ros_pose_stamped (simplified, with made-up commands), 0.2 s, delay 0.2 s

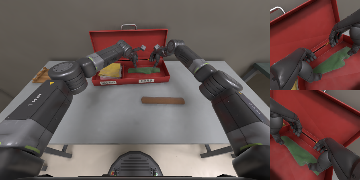R 718 -133 948, 1 24 -97, 96 27 8, 55, tips 15 12 125, 21 82 126, 4 82 125, -13 82 122, -28 85 109. L 710 -9 947, 6 -24 -97, -99 8 -8, 55, tips 15 -12 125, 21 -82 125, 4 -82 125, -13 -82 122, -27 -85 109. Base. Head 0 49. Camera 86 -1 1397, 64 0 -77, 0 -100 0
right_pose: {position: {x: 0.7185, y: -0.1327, z: 0.9478}, orientation: {x: -0.596, y: -0.794, z: -0.101, w: 0.069}}
right_gripper: {position: 0.0549}
right_thumb: {thumb_x: 0.0150, thumb_y: 0.0122, thumb_z: 0.1245}
right_index: {index_x: 0.0211, index_y: 0.0819, index_z: 0.1256}
right_middle: {middle_x: 0.0035, middle_y: 0.0822, middle_z: 0.1254}
right_ring: {ring_x: -0.0128, ring_y: 0.0822, ring_z: 0.1217}
right_little: {little_x: -0.0280, little_y: 0.0849, little_z: 0.1095}
left_pose: {position: {x: 0.7099, y: -0.0090, z: 0.9470}, orientation: {x: 0.670, y: -0.732, z: 0.109, w: 0.059}}
left_gripper: {position: 0.0551}
left_thumb: {thumb_x: 0.0150, thumb_y: -0.0119, thumb_z: 0.1245}
left_index: {index_x: 0.0208, index_y: -0.0818, index_z: 0.1254}
left_middle: {middle_x: 0.0039, middle_y: -0.0823, middle_z: 0.1255}
left_ring: {ring_x: -0.0125, ring_y: -0.0824, ring_z: 0.1218}
left_little: {little_x: -0.0273, little_y: -0.0849, little_z: 0.1093}
base: {forward: 0.0000, left: 0.0000, turn_left: 0.000}
head: {pan: 0.000, tilt: 0.849}

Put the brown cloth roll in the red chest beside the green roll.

right_pose: {position: {x: 0.6780, y: -0.1507, z: 0.9761}, orientation: {x: -0.602, y: -0.787, z: -0.109, w: 0.081}}
right_gripper: {position: 0.0616}
right_thumb: {thumb_x: 0.0149, thumb_y: 0.0088, thumb_z: 0.1245}
right_index: {index_x: 0.0211, index_y: 0.0850, index_z: 0.1256}
right_middle: {middle_x: 0.0035, middle_y: 0.0844, middle_z: 0.1254}
right_ring: {ring_x: -0.0128, ring_y: 0.0857, ring_z: 0.1217}
right_little: {little_x: -0.0278, little_y: 0.0877, little_z: 0.1095}
left_pose: {position: {x: 0.6708, y: -0.0316, z: 0.9747}, orientation: {x: 0.654, y: -0.744, z: 0.115, w: 0.072}}
left_gripper: {position: 0.0611}
left_thumb: {thumb_x: 0.0150, thumb_y: -0.0094, thumb_z: 0.1245}
left_index: {index_x: 0.0208, index_y: -0.0843, index_z: 0.1253}
left_middle: {middle_x: 0.0039, middle_y: -0.0844, middle_z: 0.1255}
left_ring: {ring_x: -0.0125, ring_y: -0.0851, ring_z: 0.1218}
left_little: {little_x: -0.0273, little_y: -0.0870, little_z: 0.1093}
base: {forward: 0.0000, left: 0.0002, turn_left: 0.000}
